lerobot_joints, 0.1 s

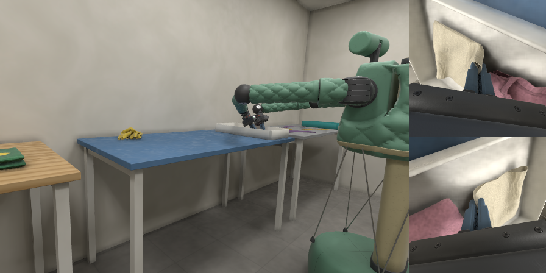R joints 87 35 -97 85 118 -91 -39, 787 -129 838, -49 21 -84, -86 -1 50, 3. L joints 88 25 -99 81 -57 84 -34, 787 -9 838, -48 -26 -84, 86 0 -50, 4. Torso joints 582. Base. Camera -240 1547 1040, 71 -69 -14, -69 -72 4
{"right_j1.pos": 86.9, "right_j2.pos": 35.2, "right_j3.pos": -96.8, "right_j4.pos": 84.9, "right_j5.pos": 118.4, "right_j6.pos": -91.3, "right_j7.pos": -39.3, "right_grip.pos": 3, "left_j1.pos": 88.2, "left_j2.pos": 24.9, "left_j3.pos": -99.1, "left_j4.pos": 81.5, "left_j5.pos": -57.3, "left_j6.pos": 84.0, "left_j7.pos": -33.9, "left_grip.pos": 3, "t1.pos": 582.0, "forward.pos": 0.0, "left.pos": 0.0, "turn_left.pos": 0.0}

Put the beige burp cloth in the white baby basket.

{"right_j1.pos": 86.7, "right_j2.pos": 35.5, "right_j3.pos": -96.8, "right_j4.pos": 85.3, "right_j5.pos": 118.0, "right_j6.pos": -90.8, "right_j7.pos": -39.4, "right_grip.pos": 12, "left_j1.pos": 88.2, "left_j2.pos": 25.0, "left_j3.pos": -99.3, "left_j4.pos": 82.0, "left_j5.pos": -57.7, "left_j6.pos": 83.6, "left_j7.pos": -33.7, "left_grip.pos": 9, "t1.pos": 581.9, "forward.pos": -0.1, "left.pos": -0.1, "turn_left.pos": 0.0}
